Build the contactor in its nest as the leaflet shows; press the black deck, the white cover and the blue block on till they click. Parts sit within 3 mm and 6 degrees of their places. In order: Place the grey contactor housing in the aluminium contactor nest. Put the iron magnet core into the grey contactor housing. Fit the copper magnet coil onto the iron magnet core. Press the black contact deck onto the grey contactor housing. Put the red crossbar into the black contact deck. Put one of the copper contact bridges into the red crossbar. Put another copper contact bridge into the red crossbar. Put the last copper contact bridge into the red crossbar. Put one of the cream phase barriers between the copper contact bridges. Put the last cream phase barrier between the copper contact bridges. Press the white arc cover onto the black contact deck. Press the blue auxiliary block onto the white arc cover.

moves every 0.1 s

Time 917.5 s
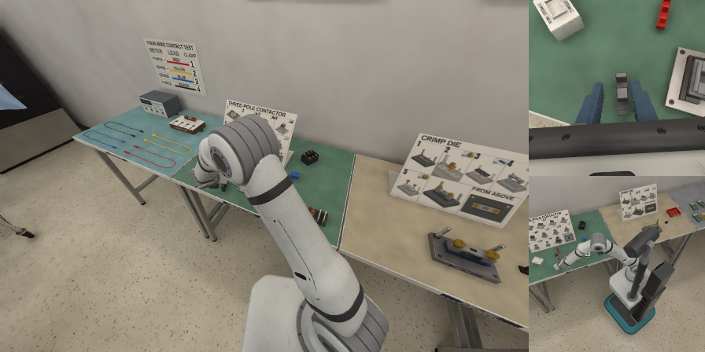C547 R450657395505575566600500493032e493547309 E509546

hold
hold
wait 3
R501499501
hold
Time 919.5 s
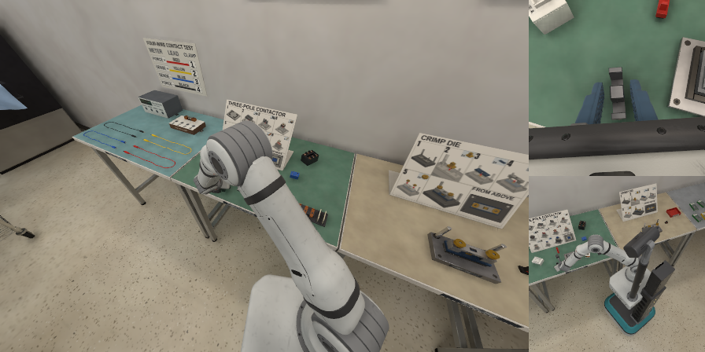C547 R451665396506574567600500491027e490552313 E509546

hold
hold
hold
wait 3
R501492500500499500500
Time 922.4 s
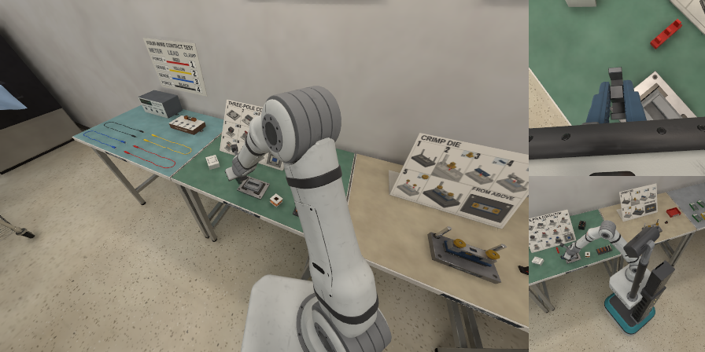C547 R468652395472580552587498550016e514536310 E509546

hold
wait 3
R503496499500498500500
R506493499500495501500
R512492499501488502500
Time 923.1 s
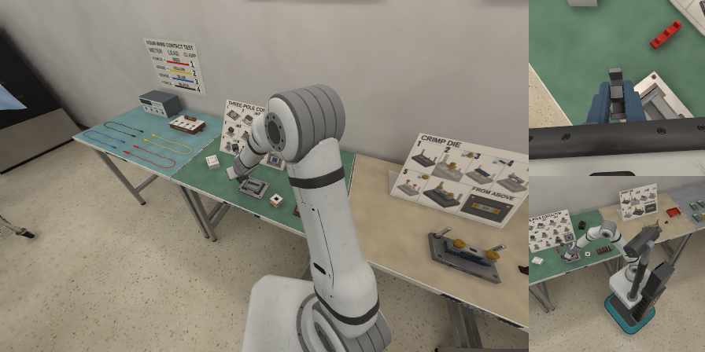C547 R469651395470580551585498553016e516535309 E509546

R518493500503482502500
R525497500504476503500
R529503499504472503500
R528509498503473504500
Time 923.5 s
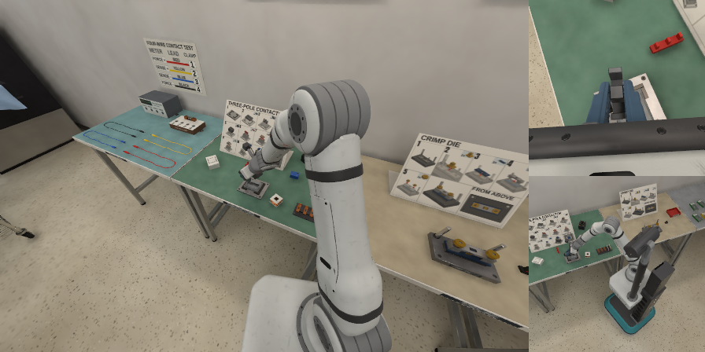C547 R478649395451576542563498577016e526534313 E509546

R524514497501477504500
R516514498500485503500
R508513499499492501500
R503508499
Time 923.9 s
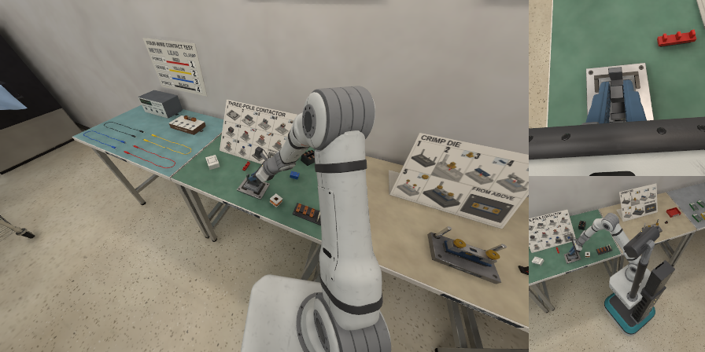C547 R485655394439574529543500590016e532539320 E509546

hold
hold
hold
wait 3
R499498500
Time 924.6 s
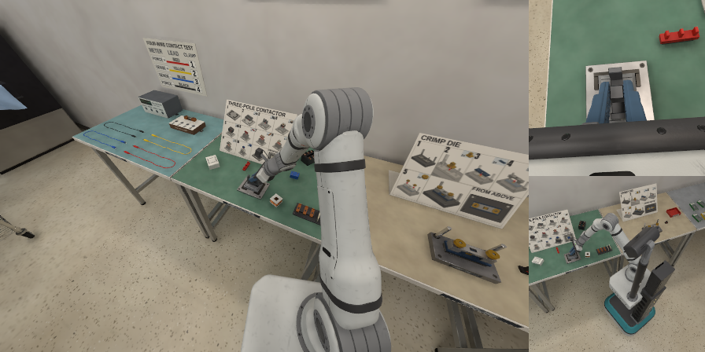C547 R486656394439574528543500590016e532540321 E509546

hold
hold
hold
R500500500
R500502499
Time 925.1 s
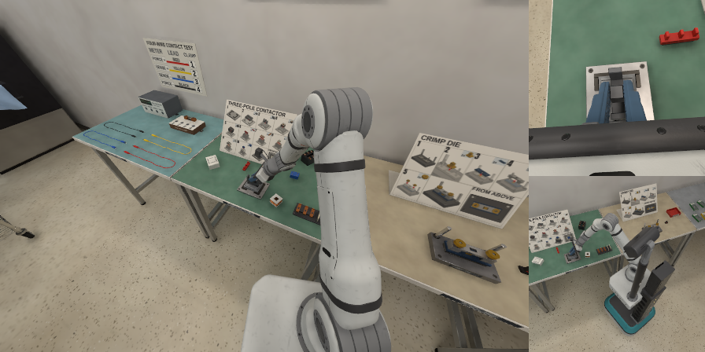C547 R485656394439574529543500590016e532540321 E509546

R500504499
R500504499
R500504499
R501505499
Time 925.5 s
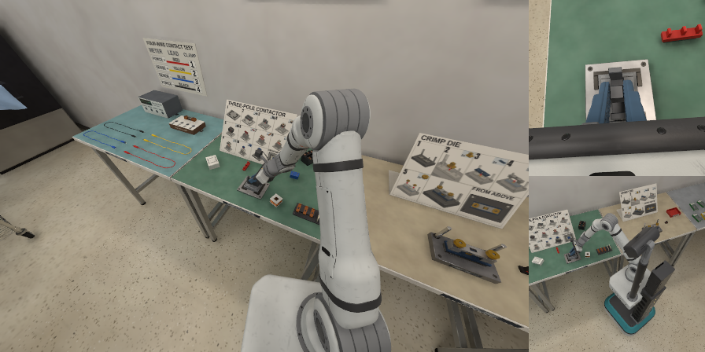C547 R485658394439574528543500590016e531541322 E509546

R501505500
R500504500
R500504500
R500505499
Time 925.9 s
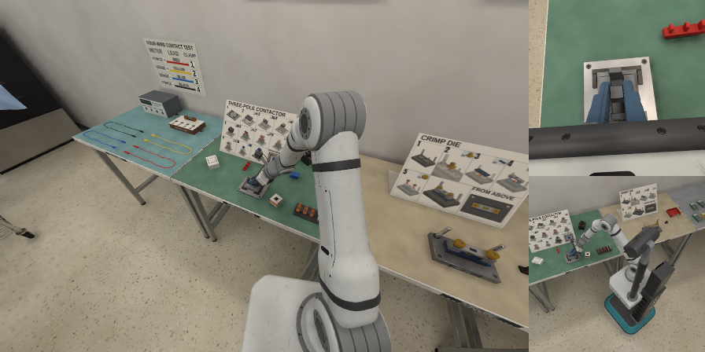C547 R485660394439574529543500590016e531542323 E509546

R500504500
hold
R500501500500500500514
R500501500500500500513
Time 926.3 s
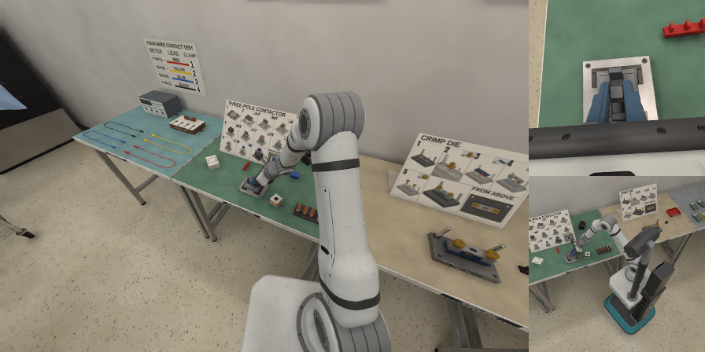C547 R485661394439574529543500590017e531542324 E509546

hold
hold
hold
hold
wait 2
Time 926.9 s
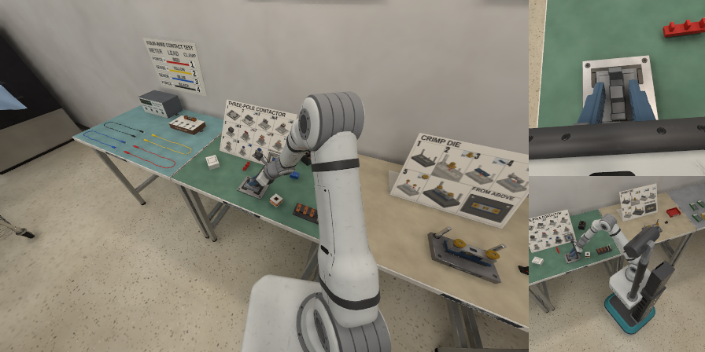C547 R485661394439574529543500590029e531543324 E509546

R500493500
R501486499
R503479497501498500500
R507476494502496499500
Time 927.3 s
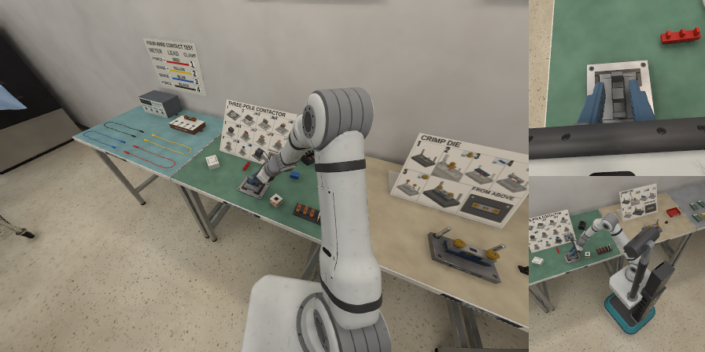C547 R486655393439574528541499591029e532540321 E509546

R518481484503491498500
R530488472503486496530
R539498465502482496500
R541507461500480496500
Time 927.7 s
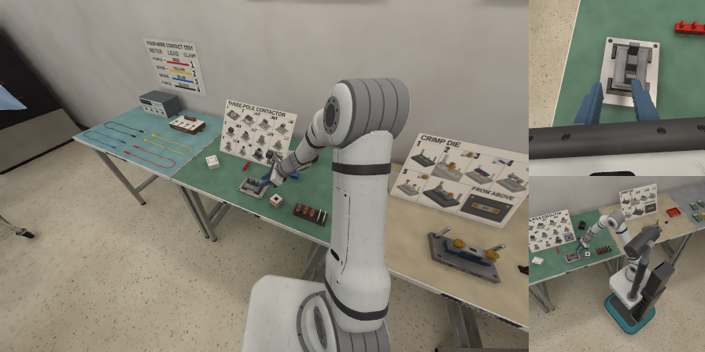C547 R500651381437576518521494598039e539534314 E509546

R537517465497482496500
R529522471495485497500
R517522482495491498500
R508517491496496499500
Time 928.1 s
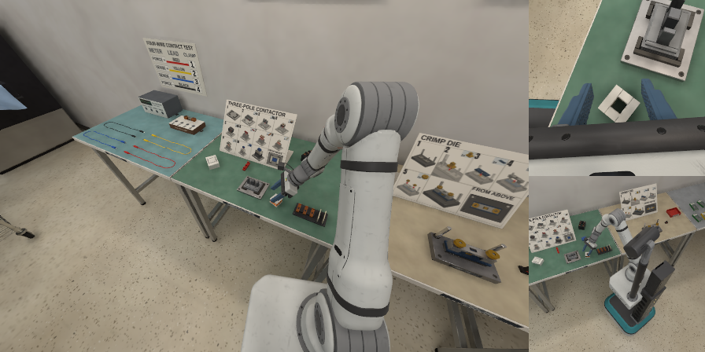C547 R510660371438579503503499600059e545536317 E509546

R502509497
hold
R500500500
hold
hold
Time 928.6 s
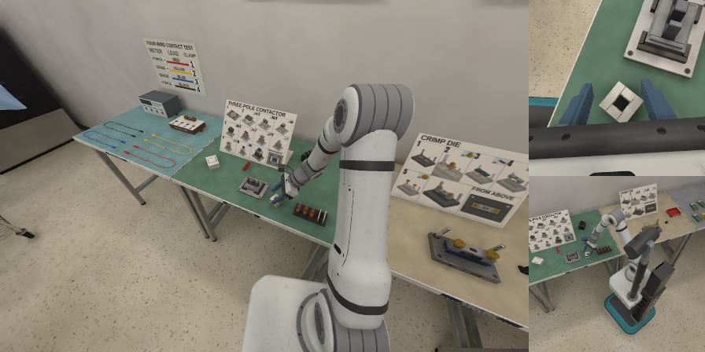C547 R510661370438579501502500600059e545537319 E509546

R500499501500504501500
R500499501501509502500
R501499502501516503500
R502499503501524503500
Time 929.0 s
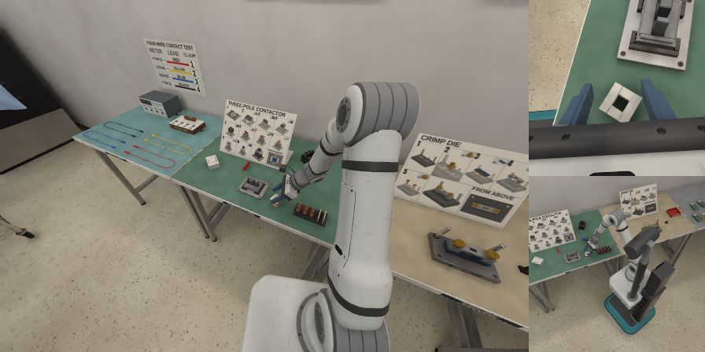C547 R510661371437577510515499599059e546536318 E509546

R503501503500529502500
R504502502500531500500
R505503502499529499500
R505503501498525498500
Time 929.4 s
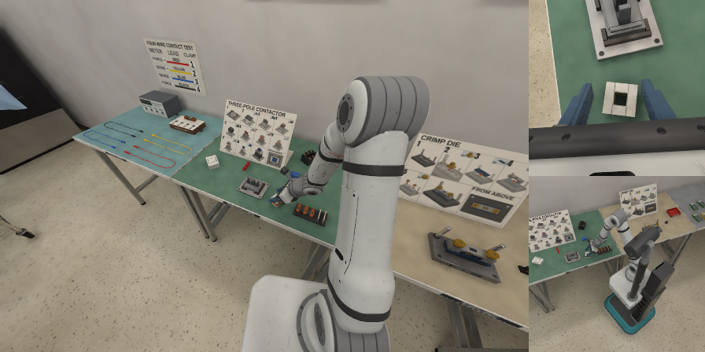C547 R512662373448577538559500581059e544533313 E509546

R504504501498518498500
R503505500499510498500
R502509500499505499500
R500513500
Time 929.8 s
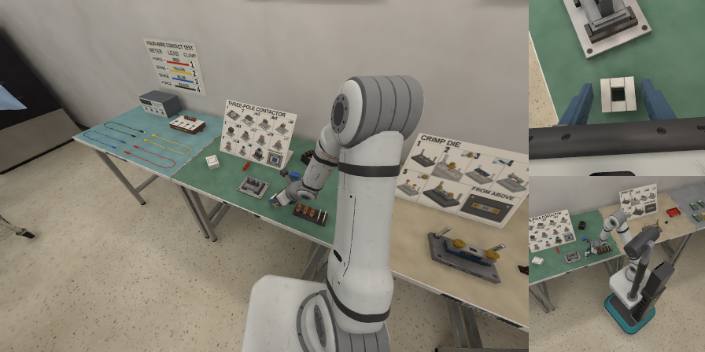C547 R513665373456579543570500571059e541532312 E509546

R499515500500500500500
R500513500501500500475
R501507500
R501502500500500500500
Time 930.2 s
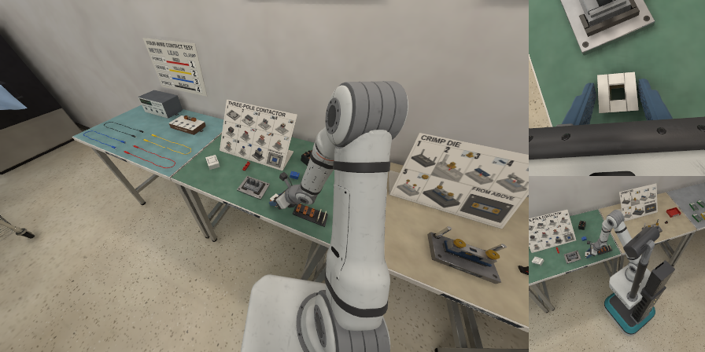C547 R513669373456578544570500571048e541536317 E509546

hold
hold
hold
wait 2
R499494500
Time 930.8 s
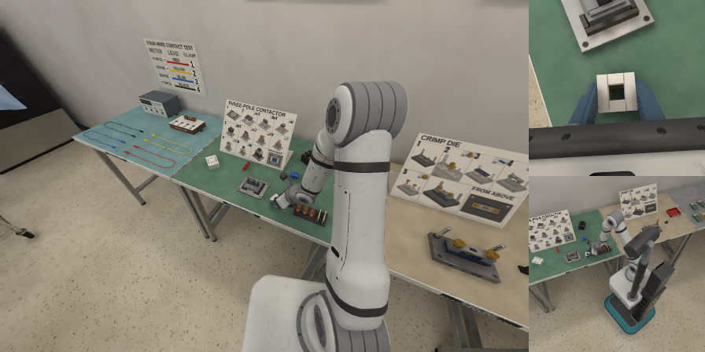C547 R513669373456578543570500571043e541536317 E509546

R498486501501499500500
R494475505504498501500
R487467511506496502500
R476465519505491503500
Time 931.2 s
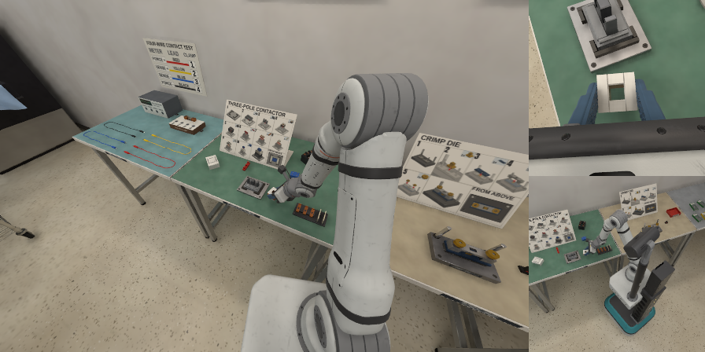C547 R509658376452575545566497575043e540531310 E509546

R467468526503488503500
R461476531500486502500
R459484531499486500500
R463494528498487498500
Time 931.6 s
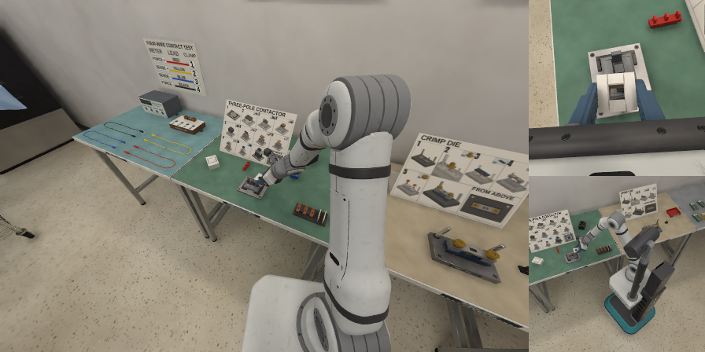C547 R493649388443575534550498587043e536532311 E509546

R470502523497490496500
R481508515497494497500
R491510507498497499500
R497506502
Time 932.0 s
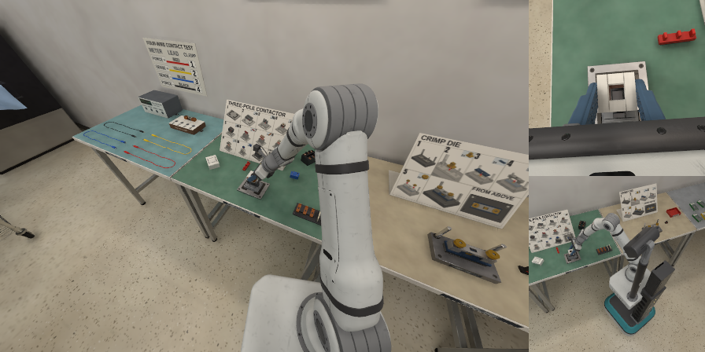C547 R486653394443578526542500591043e531537318 E509546

R500502500
hold
hold
hold
R500501499500500499500
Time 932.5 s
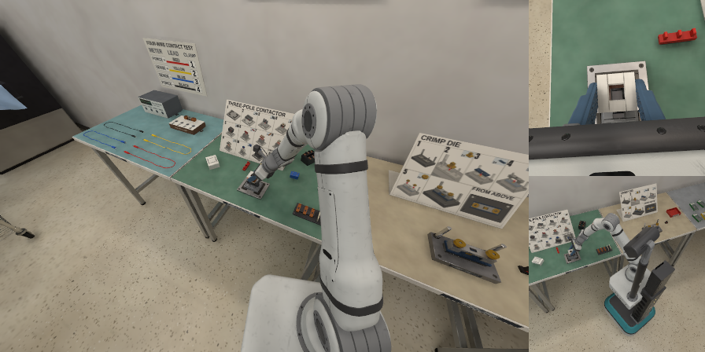C547 R486653394443578527542500591043e531538318 E509546

R500503498
R500504498
R501505499
R501505500
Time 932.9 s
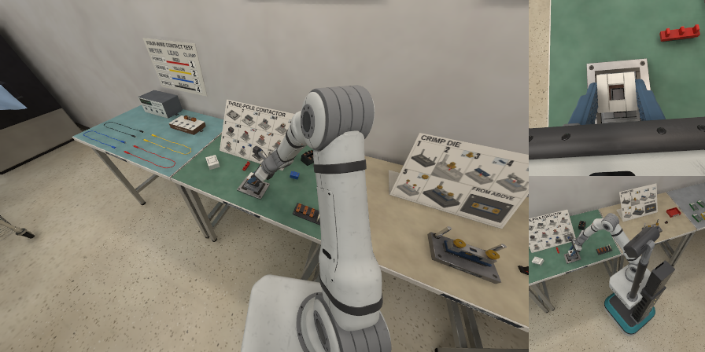C547 R486655394444578527542500591043e531538319 E509546

R500505500
R500505500
R500505500
R500504500
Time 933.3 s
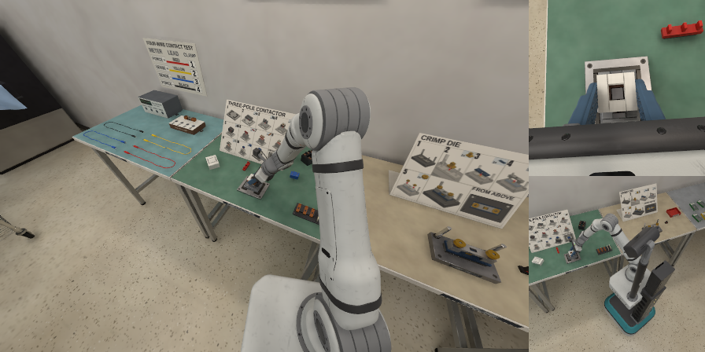C547 R486658394444578527542500591043e530540321 E509546

R500504499
R500505499
R500505500
R500505500
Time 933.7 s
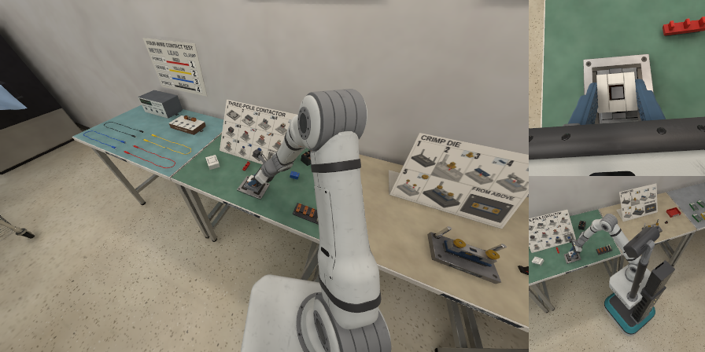C547 R486660394444578527542500591043e530541322 E509546

R500505500
R501505499
R501504500
R500502500
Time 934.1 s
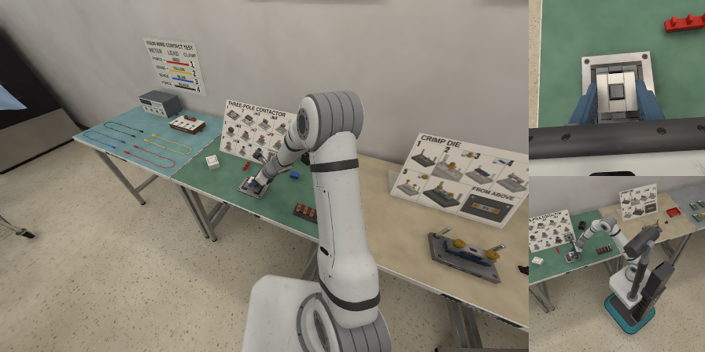C547 R486662394444578527542500591043e530542323 E509546

R500501500499500500514
R500500500499500500513
hold
hold
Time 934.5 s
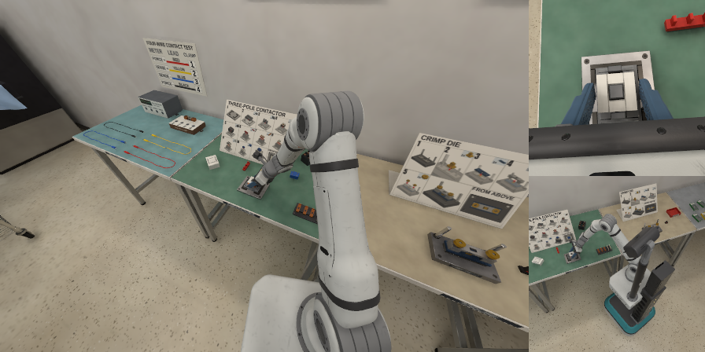C547 R486662394444579526542501591056e530542324 E509546

hold
hold
R500500499
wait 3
R500493500
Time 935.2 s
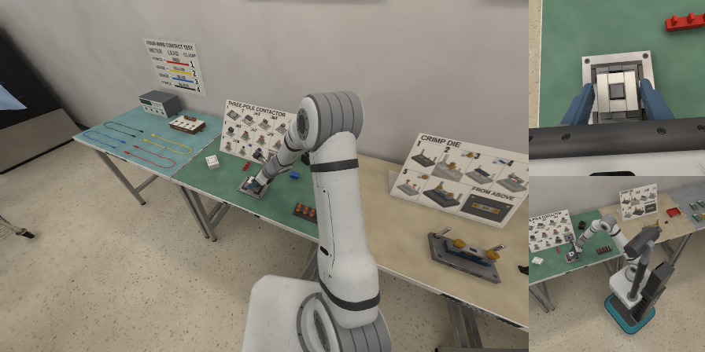C547 R486662393444579526542501591056e530542323 E509546

R500484501501500500500
R503468502503500500500
R507456506505502501500
R519452514506505502500
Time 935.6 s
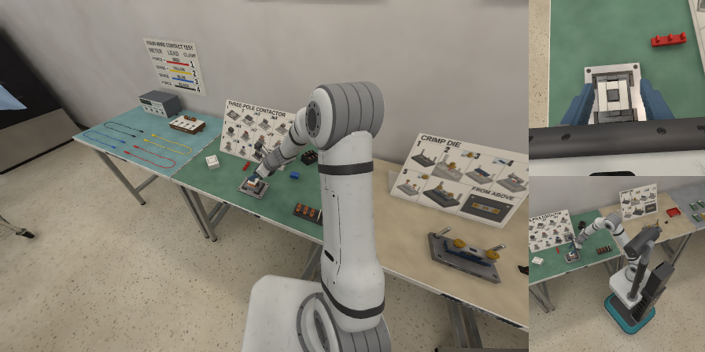C547 R488647396444577531544496590056e532536316 E509546

R531455522506507502540
R541462529505509502500
R547470532504511502500
R550479535503512502500
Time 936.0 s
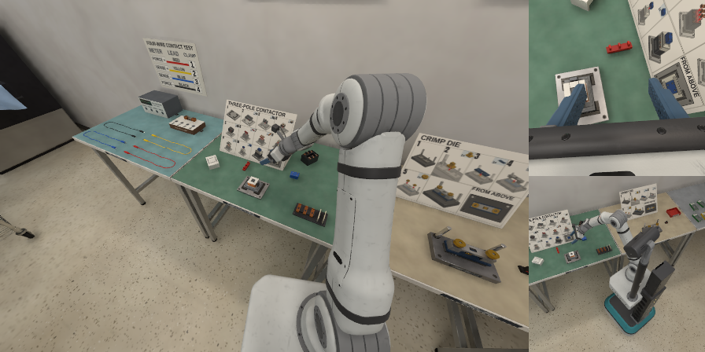C547 R506632408447572544557492582081e540531310 E509546

R552485536502511501500
R553491536501511501500
R554496535501511501500
R554501535501511501500
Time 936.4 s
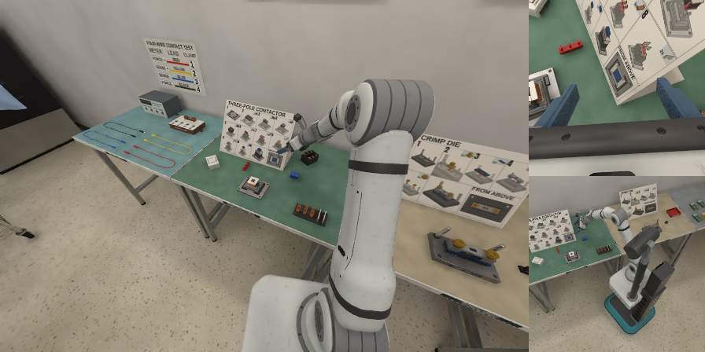C547 R529629423453571553569492572096e548534315 E509546

R554505535500510501500
R553511534499509501500
R552516534499509502500
R549524532499509502500
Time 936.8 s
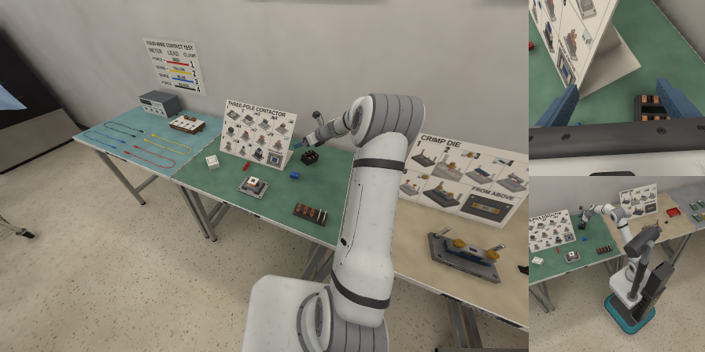C547 R551634438459571558578495562096e557544325 E509546

R544531529498508501500
R534537522498506501500
R524539515497504501500
R513532507497502501500
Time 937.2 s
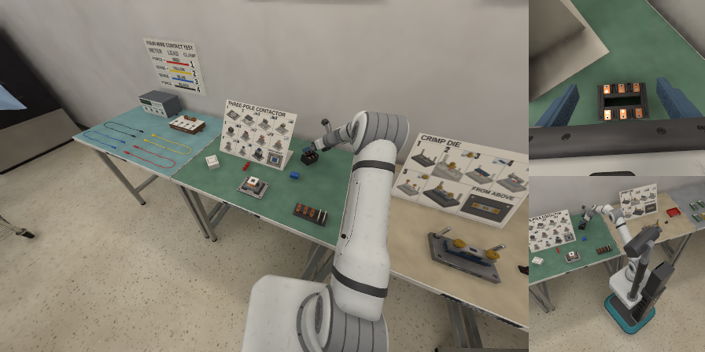C547 R564648446462572558583499556096e565558336 E509546

R504522503498501500500
R500510500
hold
hold
R500500500
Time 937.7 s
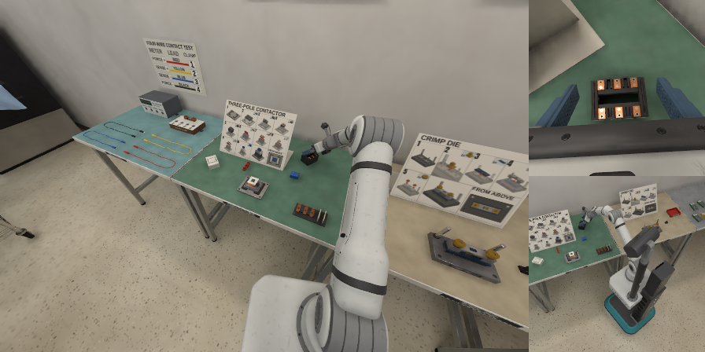C547 R565654447462573557583500556096e566561338 E509546

R499501500
R500506500
R500512500
R500518500
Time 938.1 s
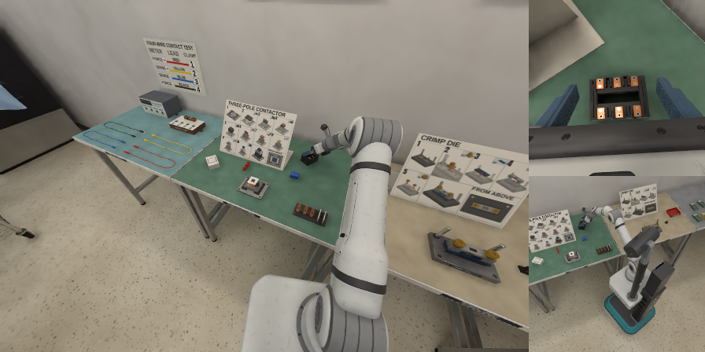C547 R565657447462573557583500556096e567563339 E509546

R500521500
R500521499
R500516500
R500509500
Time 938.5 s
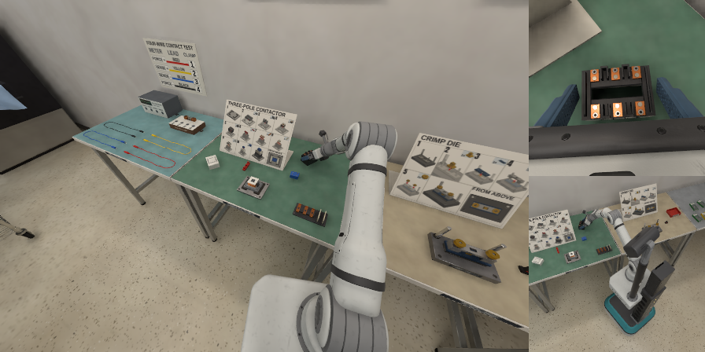C547 R565665447462573557583500556096e567567342 E509546

hold
hold
R500499499500500500475
hold
R500499500
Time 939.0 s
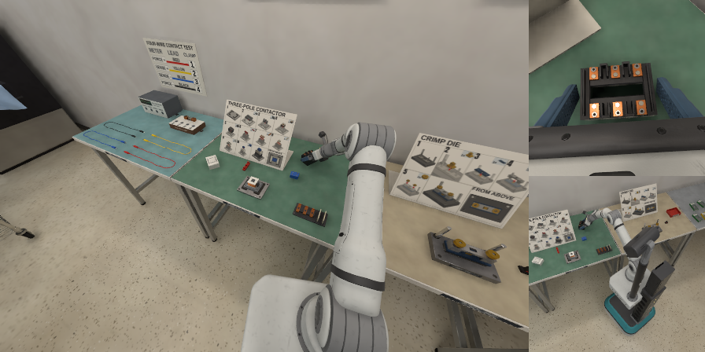C547 R565666447462573557583500556094e567568342 E509546

hold
hold
hold
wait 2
R499493499
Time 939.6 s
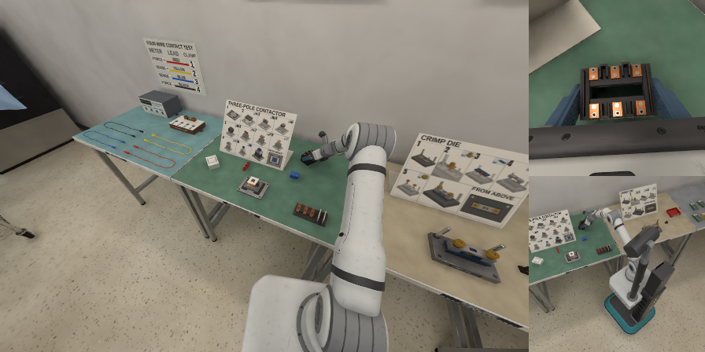C547 R565666447462573557583500556080e567568342 E509546

R497484495501500500500
R489475483500501500500
R480472470499502500500
R470474459498504499500
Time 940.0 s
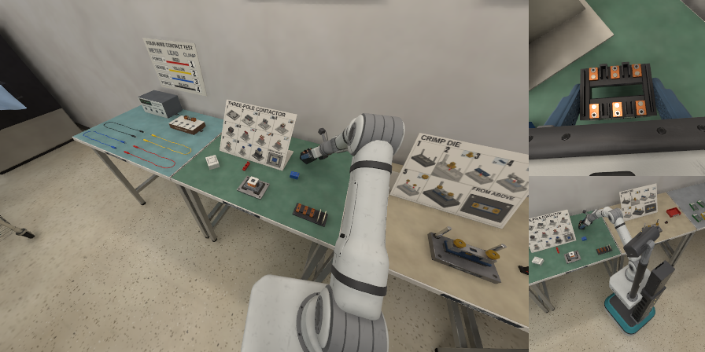C547 R561657440463573557584500554080e564557336 E509546

R465479454496507499500
R460483454496511499500
R456485456496514498500
R453488459496517497500
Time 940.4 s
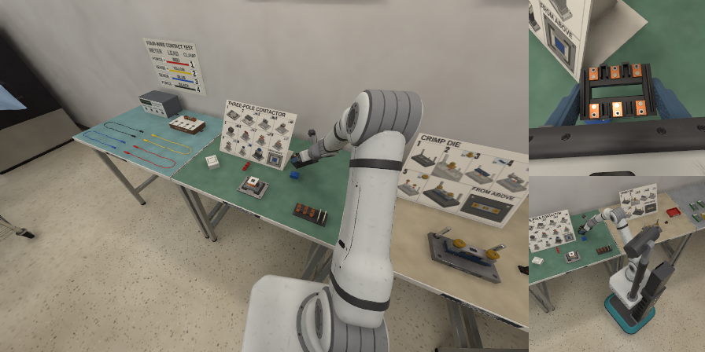C547 R544649421474576559591500541080e551539321 E509546

R453490464496519497500
R463494475498515498500
R476496486500511499500
R486499493500507500500
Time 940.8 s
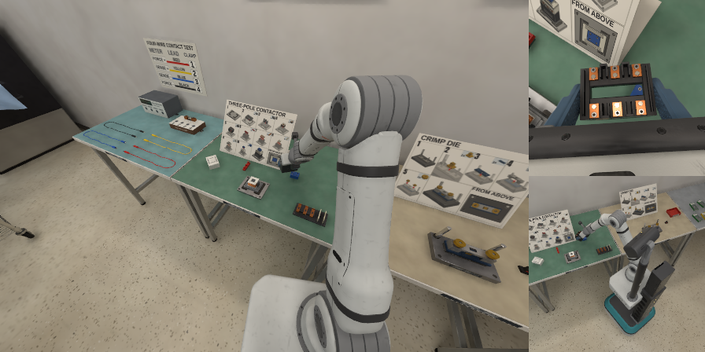C547 R529646410490579560598498519080e540532312 E509546

R491500495500504500500
hold
R499500499500500500500
hold
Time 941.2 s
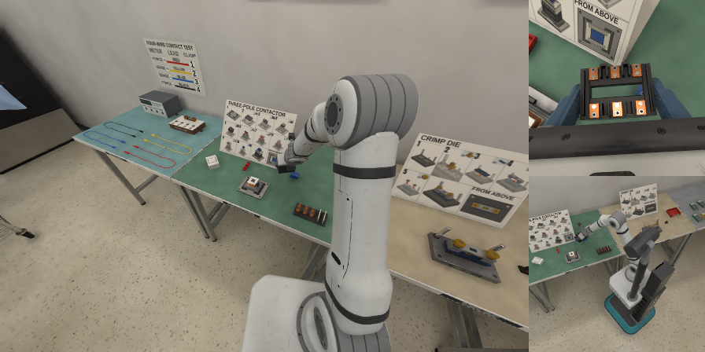C547 R527646409492579560599498515080e538532311 E509546

hold
R500498500
R498495499501501500500
R496492498501502500500
R492491496501503500500
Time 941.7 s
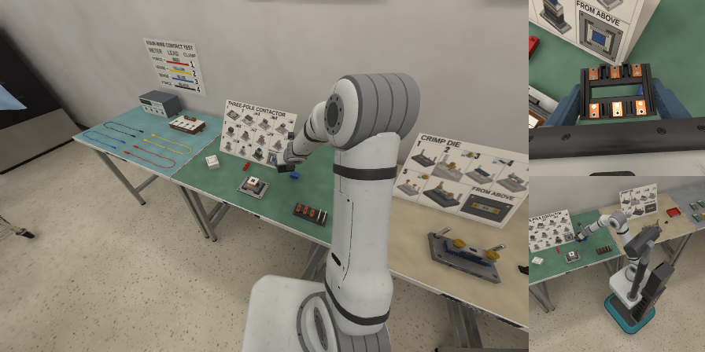C547 R526644409493579561599498514080e537531309 E509546

R484491492501506501500
R476491488501510501500
R469491484502513501500
R459495479502516501500
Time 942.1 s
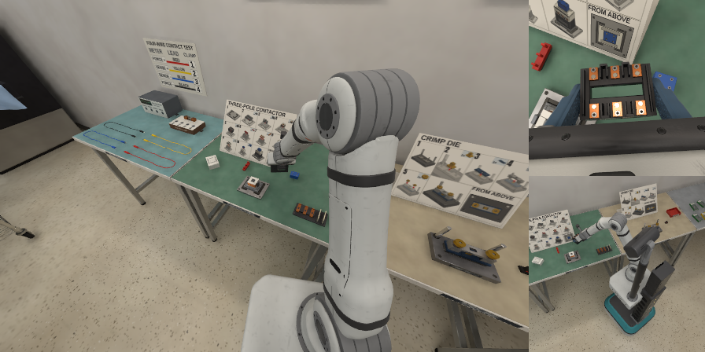C547 R516641404500578563600499500080e532528304 E509546

R451498475503519501500
R447503472503520501500
R449507473504520500500
R455513476504518499500
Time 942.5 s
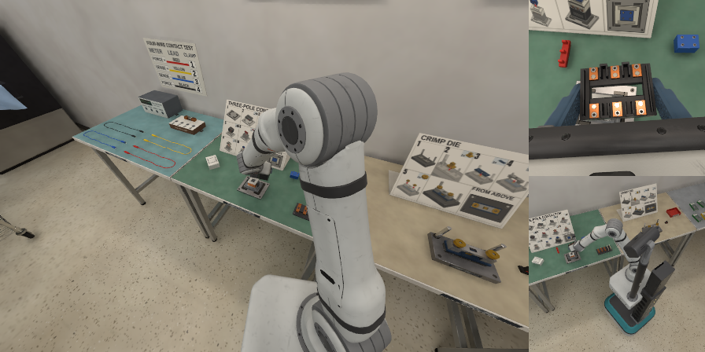C547 R495641393518575564596501472080e517530301 E509546

R464517481503514499500
R478516488501508499500
R491513494500504499500
R498507498
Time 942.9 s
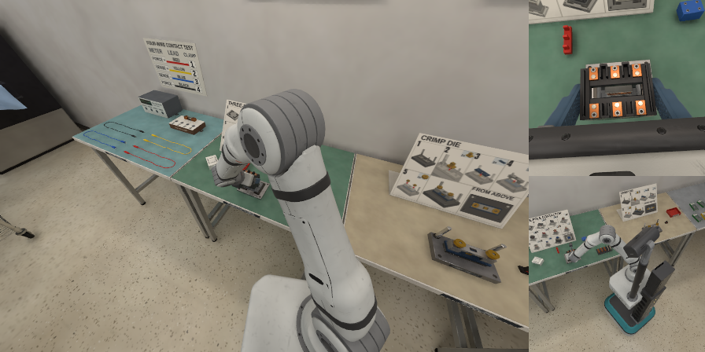C547 R485648387529573562591500458080e506535303 E509546

R499502500
hold
hold
R504501507
R507502513
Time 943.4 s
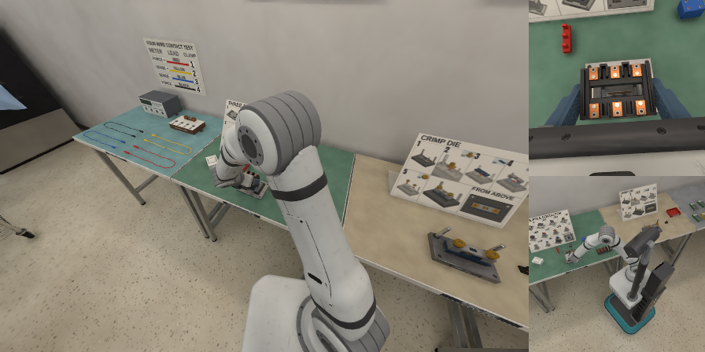C547 R485649388529573562591500458080e506536304 E509546

R508502516
R507502515
R505502511500500500500
R503503507
